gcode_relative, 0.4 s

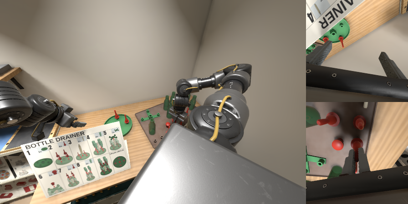R 230 -533 113, 0 0 -100, -99 12 0, 9. L 607 -119 315, 44 -37 -82, 90 17 40, 110. Base. Head -55 41. Camera 99 -70 709, 43 -61 -66, -82 -58 0

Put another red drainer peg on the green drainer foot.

T1 G91 G1 X52.7 Y-4.5 Z43.9 A-0.1 B0.0 C3.6 S0.0
